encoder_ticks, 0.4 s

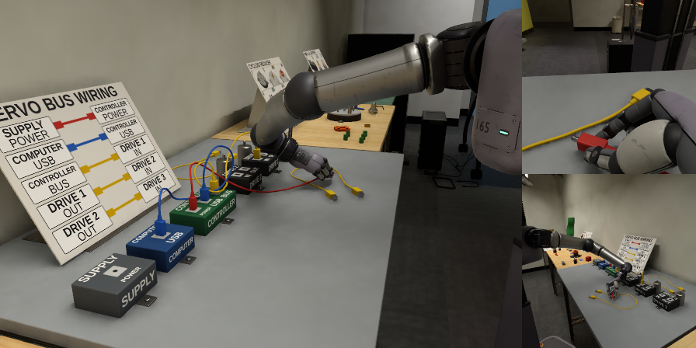R joints 76 19 -62 65 -140 88 1, 182 -524 842, -63 -38 -68, -52 86 0, 1, tips 14 28 104, 13 48 106, 6 37 54, -8 34 48. Torso joints 791. Base. Camera 560 538 1209, -18 -93 -31, -98 19 0
2909,2267,1344,2791,451,3048,2065,1,14,28,104,13,48,106,6,37,54,-8,34,48,791,0,0,2048

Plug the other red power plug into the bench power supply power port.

3128,2233,1252,2964,438,3039,1884,0,13,39,101,16,35,101,6,38,52,-8,36,47,791,0,0,2048
